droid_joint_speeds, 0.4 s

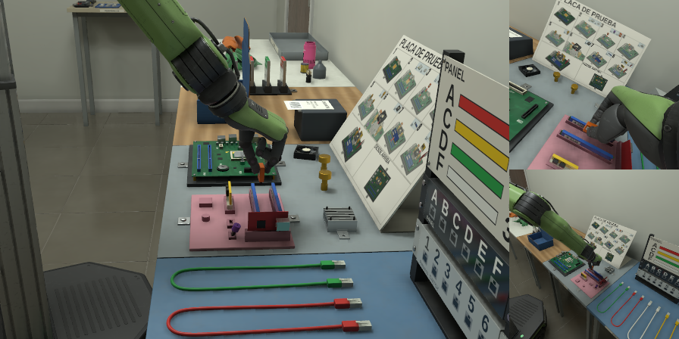R joints -51 79 70 15 102, 295 -619 893, 6 16 -98, 94 -35 0, 0, tips 15 38 124, 16 56 125, 7 45 62, -10 43 56. Torso joints 817. Base. Camera -118 -1432 1273, 41 83 -39, 90 -43 2

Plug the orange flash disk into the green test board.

[-0.01, 0.33, 0.59, -0.61, 0.35, 0.99, 0.000, 0.000, 0.000, 0.000, 0.000, 0.000, 0.000, 0.000, 0.000, 0.000, 0.000, 0.000, 0.000, 0.000, 0.000, 0.000]
